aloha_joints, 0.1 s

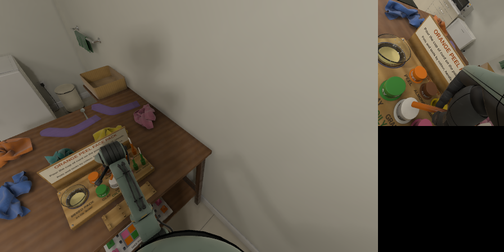R joints -35 18 111 6 -91 -27, 539 351 129, 19 -10 -98, 51 86 1, 0, tips 19 44 148, 22 70 150, 8 54 76, -13 51 67. Torso joints 630. Base. Head 0 44. Camera 112 0 814, 72 0 -70, 0 -100 0
[-0.609, 0.320, 1.938, 0.099, -1.582, -0.466, 0.00, 0.019, 0.044, 0.148, 0.022, 0.070, 0.150, 0.008, 0.054, 0.076, -0.013, 0.051, 0.067, 0.630, 0.000, 0.000, 0.000, 0.001, 0.769]

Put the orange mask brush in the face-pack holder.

[-0.631, 0.354, 1.874, 0.013, -1.523, -0.590, 0.00, 0.020, 0.055, 0.144, 0.024, 0.059, 0.146, 0.008, 0.053, 0.076, -0.013, 0.051, 0.068, 0.630, 0.000, 0.000, 0.000, 0.001, 0.770]
